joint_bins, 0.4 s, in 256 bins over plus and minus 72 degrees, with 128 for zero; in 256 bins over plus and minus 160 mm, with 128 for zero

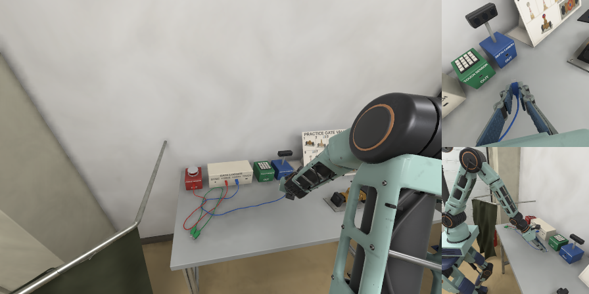R joints 13 28 12 124 -147 18 -30, 612 -50 80, 68 -12 -73, -18 -98 0, 16. Torso joints 347. Base. Camera 8 156 656, 83 20 -52, 23 -97 0

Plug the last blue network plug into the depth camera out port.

173 144 163 113 104 112 104 0 128 128 128 128
